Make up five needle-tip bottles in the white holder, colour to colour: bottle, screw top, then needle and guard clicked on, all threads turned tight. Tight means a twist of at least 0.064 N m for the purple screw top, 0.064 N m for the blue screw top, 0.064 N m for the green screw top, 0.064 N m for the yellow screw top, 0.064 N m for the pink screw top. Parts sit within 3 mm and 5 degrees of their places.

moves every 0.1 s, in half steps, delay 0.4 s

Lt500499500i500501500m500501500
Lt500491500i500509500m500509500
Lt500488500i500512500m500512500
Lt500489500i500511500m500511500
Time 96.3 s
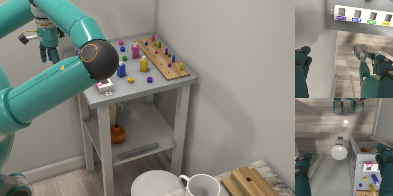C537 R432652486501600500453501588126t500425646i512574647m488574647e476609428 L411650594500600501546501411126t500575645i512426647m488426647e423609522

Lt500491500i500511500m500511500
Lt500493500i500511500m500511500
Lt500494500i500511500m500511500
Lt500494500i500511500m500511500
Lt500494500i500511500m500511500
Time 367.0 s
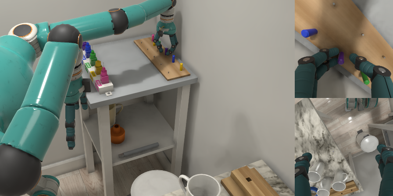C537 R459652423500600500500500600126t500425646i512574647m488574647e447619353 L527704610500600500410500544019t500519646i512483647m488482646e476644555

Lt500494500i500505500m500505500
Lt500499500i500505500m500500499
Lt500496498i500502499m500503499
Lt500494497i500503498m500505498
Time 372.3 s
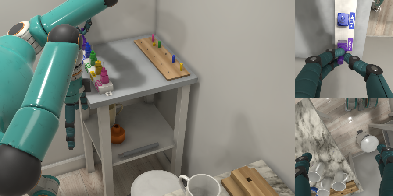C537 R459652423500600500500500600126t500425646i512574647m488574647e447619353 L433681610500600500408500460000t500507646i512493646m488490647e470614546

L500500500
Li500503499m500505499
hold
hold
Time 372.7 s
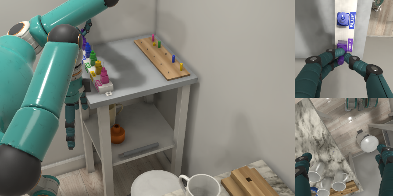C537 R459652423500600500500500600126t500425646i512574647m488574647e447619353 L433682610500600500408500460000t500507646i512493646m488490647e470614546

hold
hold
Li500502499m500505498
Lt500497499i500501500m500503499
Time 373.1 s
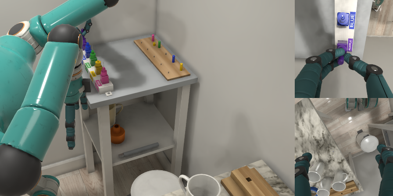C537 R459652423500600500500500600126t500425646i512574647m488574647e447619353 L433682610500600500408500460000t500507646i512494646m488490647e470614546

Lt500501500i500499500m500499500
Lt500502500i500498500m500498500
Lt500503500i500497500m500497500
Lt500504500i500496500m500496500
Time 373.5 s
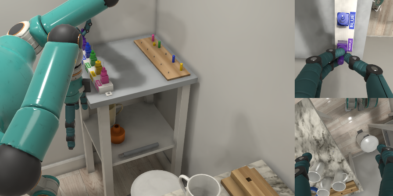C537 R459652423500600500500500600126t500425646i512574647m488574647e447619353 L433682610500600500408500460000t500507646i512494646m488490647e470614546

Lt500507500i500492500m500494500
Li500491501m500494500
Li500491501m500495499
L500500500i500493501
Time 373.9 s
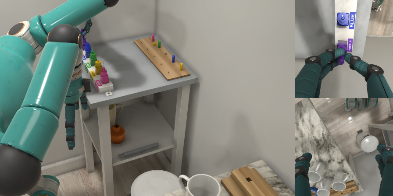C537 R459652423500600500500500600126t500425646i512574647m488574647e447619353 L433682610500600500408500460002t500510646i512492646m488488647e470614546

hold
Li500498500m500501500
Li500503500m500503500
Lm500504500
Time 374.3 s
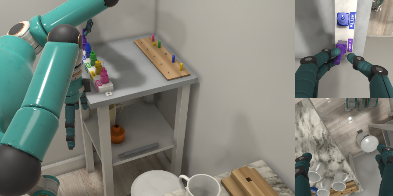C537 R459652423500600500500500600126t500425646i512574647m488574647e447619353 L433682610500600500408500460015t500516646i512485646m488482647e470614546

hold
L500494500i500502500
L500484500
L500474500
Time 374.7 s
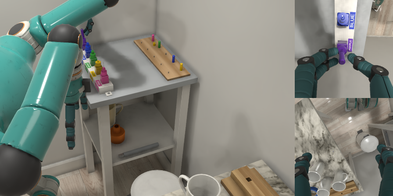C537 R459652423500600500500500600126t500425646i512574647m488574647e447619353 L433682610500600500408500460017t500516646i512481647m488482646e470614546

L502470500
L505472503
L511478505
L517486506
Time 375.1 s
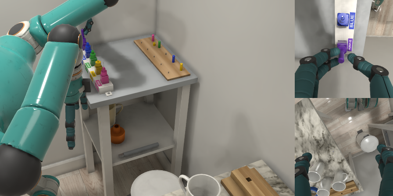C537 R459652423500600500500500600126t500425646i512574647m488574647e447619353 L433681610500600500408500460014t500516646i512485647m488485646e470614546

L521494509
L515502507
L507508504
L502510500
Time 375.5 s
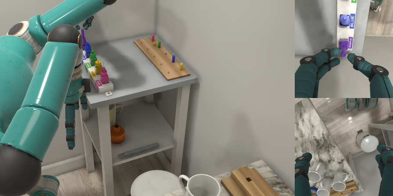C537 R459652423500600500500500600126t500425646i512574647m488574647e447619353 L434675610500600500408500460014t500516646i512485647m488485646e469612545

L500510500
L500512500
L498514500
L498516500t500502501
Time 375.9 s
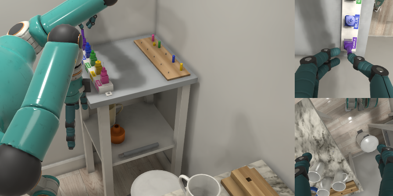C537 R459652423500600500500500600126t500425646i512574647m488574647e447619353 L437675612500600500408500460014t500516646i512485647m488485646e470613544

L500516500t500503502
L500516500t500504502
Lt500505502
Lt500506503
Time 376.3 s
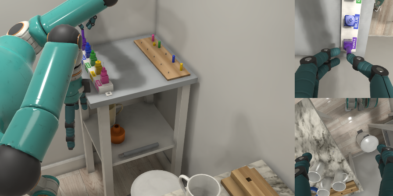C537 R459652422500600500500500600126t500425646i512574647m488574647e447619353 L437675611500600500408500460012t500514644i512485647m488485646e470613545

hold
Lt500507504
L502512500t500511504i500497500m500497501
L502500500t500512504m500497500
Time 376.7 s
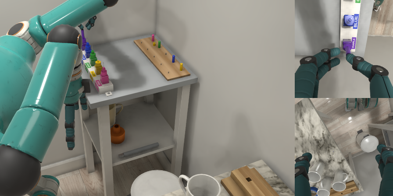C537 R459652422500600500500500600126t500425646i512574647m488574647e447619353 L437676611499600500408500460011t500513644i512485647m488485646e470613545

L504480501t500512503
L508448500500506498500
L519422496500512498500t500498499
L537420492500516500500t500494498
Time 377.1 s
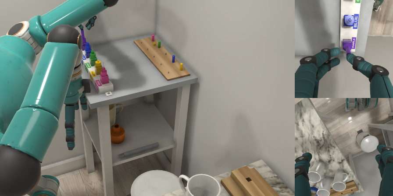C537 R459652422500600500500500600126t500425646i512574647m488574647e447619353 L437676611499600500408499460013t500514644i512485647m488485646e470613544

L558432491500520500500
L579452487500522500500e497486467
L594470483500522500500e502494466
L601488480500522500500
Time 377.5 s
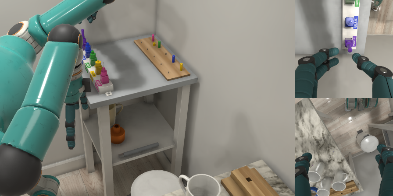C537 R459652423500600500500500600126t500425646i512574647m488574647e447619353 L439665611500600500407500464026t500525647i512482647m488482646e468609542

L603502480500522500500
L604512483500522498500
L604518483498522498500
L601524482498522500500
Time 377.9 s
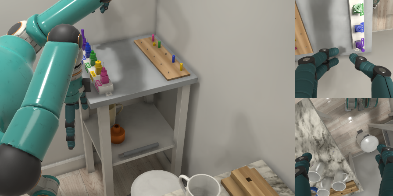C537 R459652423500600500500500600126t500425646i512574647m488574647e447619353 L455654608500600500402500480020t500520646i512482647m488482646e468606535

L599528481500522498500e511520496
L599530481500522498500e510520500
L599532481500522498500e512526509
L596540483500522498500e513532513
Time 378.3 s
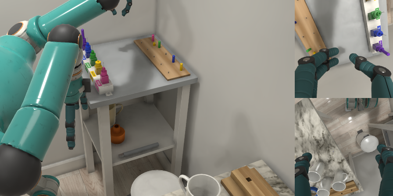C537 R459652423500600500500500600126t500425646i512574647m488574647e447619353 L479656604500600500400500497020t500520646i512482647m488482646e471611531

L594544483500522498500e512534517
L592548484500522498500e513538525
L588556485500522498500e513540534
L579564487498522498500
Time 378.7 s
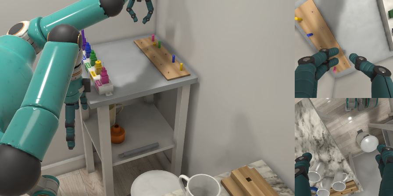C537 R459652423500600500500500600126t500425646i512574647m488574647e447619353 L501662600499600500401499514020t500520646i512482647m488482646e474617532

L568574489498522498500
L553582492500522498500
L538580494500520498500
L521560497500518498500
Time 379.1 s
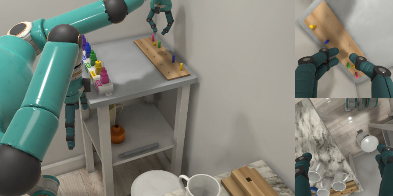C537 R459652423500600500500500600126t500425646i512574647m488574647e447619353 L521673596499600500405499531020t500520646i512482647m488482646e477626537

L506538499500514498500
L502518500
hold
hold
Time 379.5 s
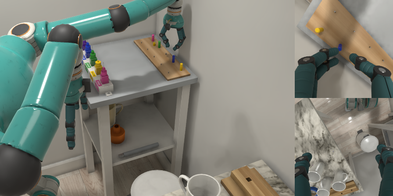C537 R459652423500600500500500600126t500425646i512574647m488574647e447619353 L533691594499600500411500546020t500520646i512482647m488482646e479637544

L498500500
L498508498
L500518498
L500530498
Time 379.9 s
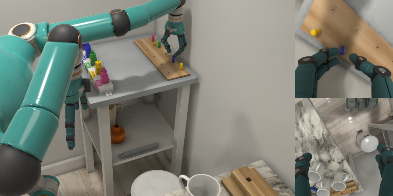C537 R459652423500600500500500600126t500425646i512574647m488574647e447619353 L534696594500600500414500552020t500520646i512482647m488482646e479641544

L500534500
L500528500
L500516500e500502500
L500506500
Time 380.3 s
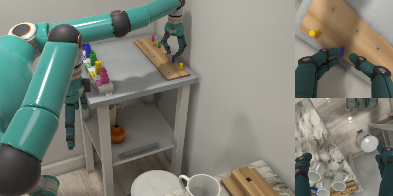C537 R459652423500600500500500600126t500425646i512574647m488574647e447619353 L534698594500600500414500551020t500520646i512482647m488482646e479641543

hold
hold
L498500498t500495500i500506500m500504500
hold
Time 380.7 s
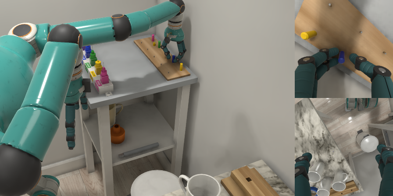C537 R459652423500600500500500600126t500425646i512574647m488574647e447619353 L534704594500600500414500552020t500520646i512482647m488482646e480644543

Lt500495500m500504500
Lt500495500i500506500m500505500
Lt500495500i500506500
Lt500495500i500506500m500505500
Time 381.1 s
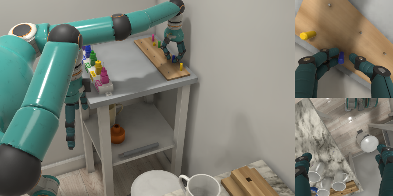C537 R459652423500600500500500600126t500425646i512574647m488574647e447619353 L534704594500600500414500551017t500518646i512484647m488483646e480644542

Lt500495500i500506500m500505500
Lt500497500m500505500
Lt500497499i500502499m500501500
Lt500494497i500504497m500503498
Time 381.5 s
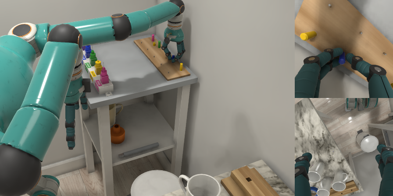C537 R459652423500600500500500600126t500425646i512574647m488574647e447619353 L534704594500600500414500551005t500512646i512491647m488488646e480644542

hold
L500498500t500494498i500504499m500506498
L500486500t500496499i500501500
L496472501
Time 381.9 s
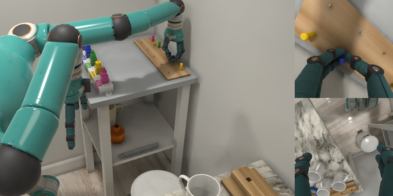C537 R459652423500600500500500600126t500425646i512574647m488574647e447619353 L534704594500600500414500551000t500509646i512494647m488490647e480644542

L479466501500494500500i500501500
L457466500500486500500m500505498
L431468499500480502500e499462440
L412470498500476502500e498460438
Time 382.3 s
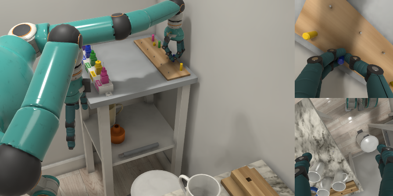C537 R459652423500600500500500600126t500425646i512574647m488574647e447619353 L534702594500600500414500551000t500508646i512496646m488490647e480643542

L403472501500472502500m500506498e494466445
L401472502502472502500t500495497m500506497e493470451
L402474500500474502500t500494497i500502499m500507497e492472463
L403472501500474502500e490470471
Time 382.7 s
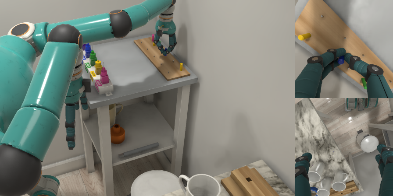C537 R459652423500600500500500600126t500425646i512574647m488574647e447619353 L522695593500600500409500541000t500508646i512496646m488490647e480637534

L402474500500472502500t500495498
L401470502500472502500
L401472502500474502500
L403472501500474502500
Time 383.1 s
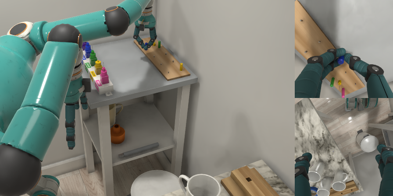C537 R459652423500600500500500600126t500425646i512574647m488574647e447619353 L501688594501600500402501521000t500508645i512496646m488491647e478629523

L403472501500474502500
L402472500500472502500t500496498i500501500m500506497e490474506
L403472501500472502500i500500501e489470512
L403472502500474502500i500501500e490472518
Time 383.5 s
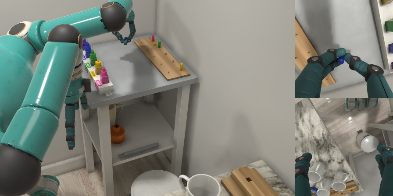C537 R459652423500600500500500600126t500425646i512574647m488574647e447619353 L479682594501600500400501500000t500508645i512496646m488491647e476624519

L409476502500474502500t500495498e491476523
L420482500500474502500m500506498e493482523
L442494501500478502500t500496499m500505498
L467506501500484502500i500500499
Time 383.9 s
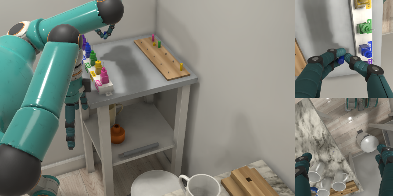C537 R459652423500600500500500600126t500425646i512574647m488574647e447619353 L457676593501600500402501479000t500508645i512495647m488491646e474618520

L487506501502490502500
L498502500
hold
L500500500
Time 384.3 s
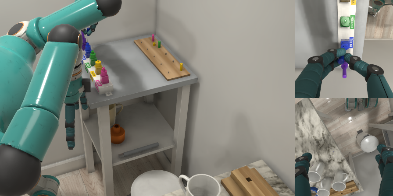C537 R459652423500600500500500600126t500425646i512574647m488574647e447619353 L441673593500600500407500462000t500508645i512496647m488491646e472613525

hold
L500504500
L500506498
L500508498
L500510500
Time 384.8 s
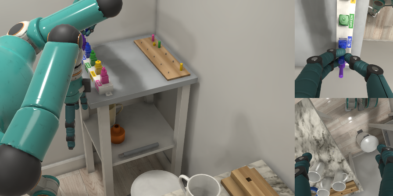C537 R459652423500600500500500600126t500425646i512574647m488574647e447619353 L441673593500600500409500460000t500508646i512495646m488490646e473614526

L500510500
L500510500
L500510500
L500510500
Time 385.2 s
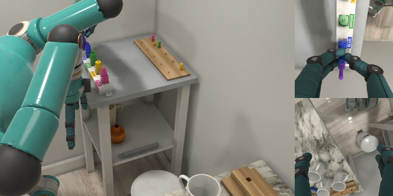C537 R459652423500600500500500600126t500425646i512574647m488574647e447619353 L441675593500600500409500460000t500508646i512495646m488490646e473615526

L500512500
L500512500
L500510500
L500510500
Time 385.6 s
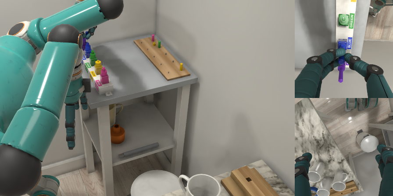C537 R459652423500600500500500600126t500425646i512574647m488574647e447619353 L441677593500600500409500460000t500508646i512495646m488490646e474616526

L500508500
L500506500
L500506500
L500506500
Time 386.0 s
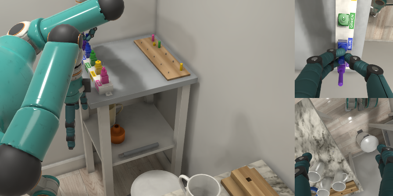C537 R459652423500600500500500600126t500425646i512574647m488574647e447619353 L441680593500600500408500460000t500508646i512495646m488490646e474617526

L500506500
L500506500
L500506500
L500504500
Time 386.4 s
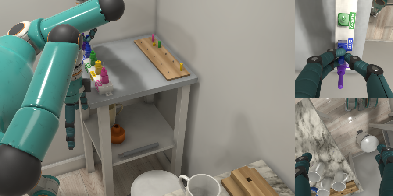C537 R459652423500600500500500600126t500425646i512574647m488574647e447619353 L441681593500600500409500460000t500508646i512495646m488490646e475618527

L500504500
L500500500t500495498i500501501m500506498
hold
hold
